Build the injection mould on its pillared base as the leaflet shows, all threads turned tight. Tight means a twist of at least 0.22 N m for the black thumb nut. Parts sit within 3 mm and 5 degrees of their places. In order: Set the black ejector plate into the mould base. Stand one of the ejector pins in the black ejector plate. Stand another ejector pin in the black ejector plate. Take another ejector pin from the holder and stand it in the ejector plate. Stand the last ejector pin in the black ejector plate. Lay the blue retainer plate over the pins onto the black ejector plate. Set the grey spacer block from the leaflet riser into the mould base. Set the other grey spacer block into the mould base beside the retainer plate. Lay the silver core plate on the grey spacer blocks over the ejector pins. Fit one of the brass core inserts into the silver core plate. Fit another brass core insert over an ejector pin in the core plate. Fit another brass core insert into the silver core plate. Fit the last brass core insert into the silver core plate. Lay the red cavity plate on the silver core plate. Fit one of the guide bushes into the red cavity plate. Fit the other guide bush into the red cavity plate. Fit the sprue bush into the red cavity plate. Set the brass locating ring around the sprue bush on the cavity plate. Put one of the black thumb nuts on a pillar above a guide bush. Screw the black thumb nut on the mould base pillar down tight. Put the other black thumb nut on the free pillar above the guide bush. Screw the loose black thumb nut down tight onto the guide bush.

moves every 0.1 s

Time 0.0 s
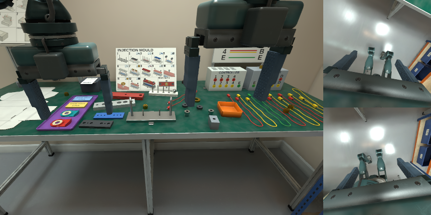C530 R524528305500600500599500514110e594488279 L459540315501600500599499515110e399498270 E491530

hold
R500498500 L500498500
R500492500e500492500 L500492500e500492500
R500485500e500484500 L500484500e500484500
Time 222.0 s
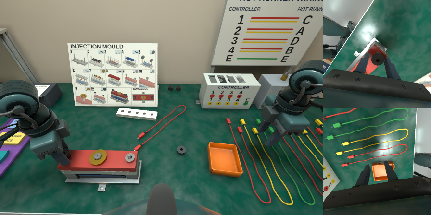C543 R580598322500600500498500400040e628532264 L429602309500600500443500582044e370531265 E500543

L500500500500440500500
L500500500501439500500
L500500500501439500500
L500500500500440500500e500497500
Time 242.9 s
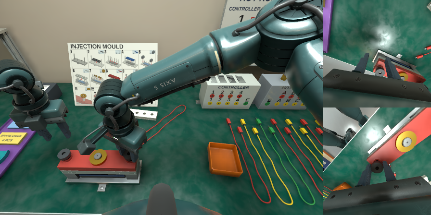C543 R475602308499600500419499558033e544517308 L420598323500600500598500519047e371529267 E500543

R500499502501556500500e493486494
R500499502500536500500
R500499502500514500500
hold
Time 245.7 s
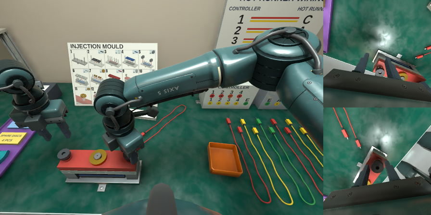C543 R475602308499600500575501433044e549529311 L420598323500600500598500519047e371529267 E500543

R500500500500440499500
R500500500500440500500e500500500
R500500500499440500500
R500500500499440499500
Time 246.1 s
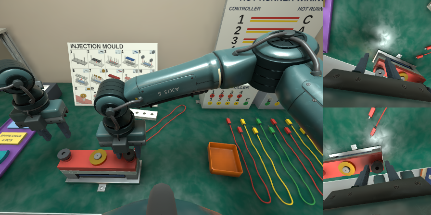C543 R475602308499600500600501503044e549530311 L420598323500600500598500519047e372529267 E500543

R500500500500440500500
R500500500500440500500
R500500500500440500500
R500500500500444500500
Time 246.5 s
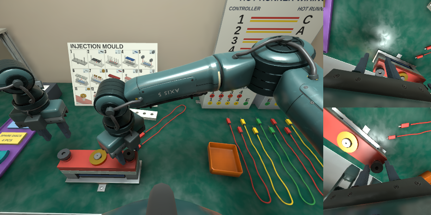C543 R475602308499600500554501584044e549532311 L420598323500600500598500519047e371529267 E500543

R500500500500464500500
R500500500500486499460
R500500500500498499460
R500500500500500500460
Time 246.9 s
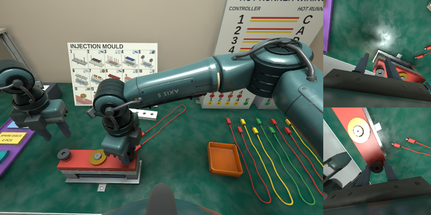C543 R475602308499600500524500597038e549533311 L420598323500600500598500519047e371529267 E500543

R500500501500501500466
R500500501500505500500
R500500501500525500500
R500500501501546500500
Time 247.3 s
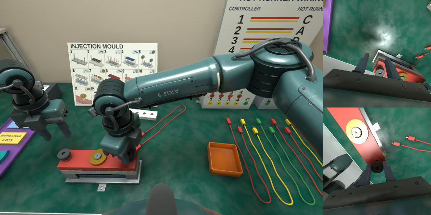C543 R475602308499600500530500595033e549533312 L420598323500600500598500519047e371529267 E500543

R500500501501558500500
R500500501501561500500e499492499
R500500501501561500500
R500500501501561500500
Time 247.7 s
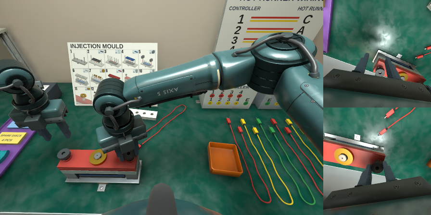C543 R475602308500600500595501533033e548530311 L420598323500600500598500519047e371529267 E500543

R500500500501561500500
R500500500501561501500
R500500500501560501500
R499500500500560500500
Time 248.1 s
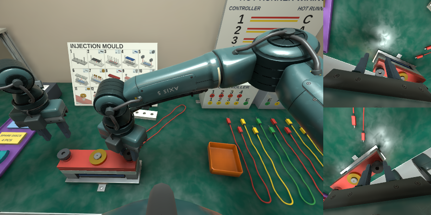C543 R475602308500600500586500448033e548529311 L420597323500600500598500519047e371529267 E500543

R499500500500561501500
R499500500501561501500
R499500500501561500500e499492499
R499500501501561501500
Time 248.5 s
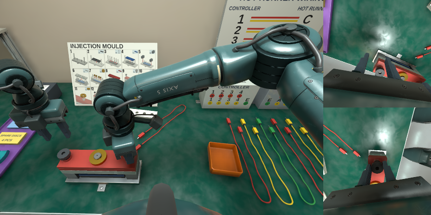C543 R475602308500600499515500401033e548527311 L420598323500600500598500519047e371529267 E500543

R498500501501561501500
R498500501501561500500
R499500502501561500500e496489497
R499500502501561500500
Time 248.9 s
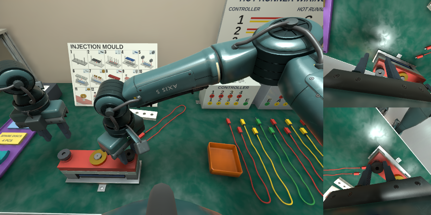C543 R475602308499600499434499425033e547524310 L420598323500600500598500519047e371529267 E500543

R499500502502561500500
R499500502502561500500
R499500503501561500500
R499499503501560500500
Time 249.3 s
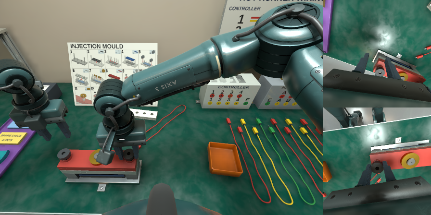C543 R475602308499600499400499492033e546520309 L420598323500600500598500519047e371529267 E500543

R500499503501561500500
R500499503501561500500
R500499503501561499500
R500499502501557499500
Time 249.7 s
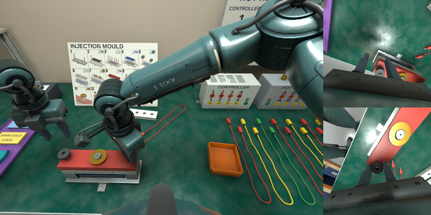C543 R474602308499600499438500578033e544516308 L420598323500600500598500519047e371529267 E500543

R501499502501537500500
R501499502
hold
L500500500
